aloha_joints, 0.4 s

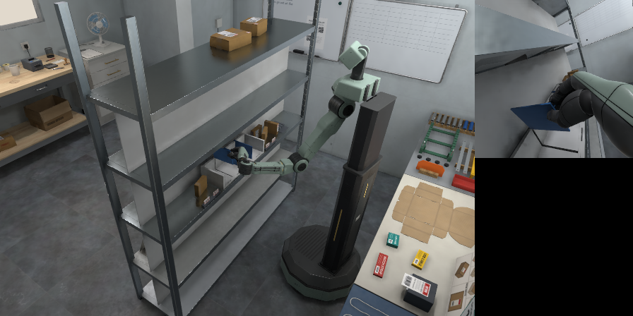R joints -66 30 75 -77 -104 141, 542 422 204, 88 4 -48, 15 -97 19, 0, tips 19 47 148, 30 66 150, 8 66 149, -13 52 67. Torso joints 697. Base. Camera -730 1636 1440, 57 -57 -58, -70 -71 1
[-1.153, 0.523, 1.301, -1.347, -1.815, 2.467, 0.00, 0.019, 0.047, 0.148, 0.030, 0.066, 0.150, 0.008, 0.066, 0.149, -0.013, 0.052, 0.067, 0.697, 0.000, 0.000, 0.000]

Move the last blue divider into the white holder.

[-1.138, 0.492, 1.374, -1.290, -1.806, 2.498, 0.00, 0.019, 0.062, 0.143, 0.029, 0.058, 0.147, 0.007, 0.058, 0.146, -0.013, 0.051, 0.068, 0.697, 0.000, 0.000, 0.000]
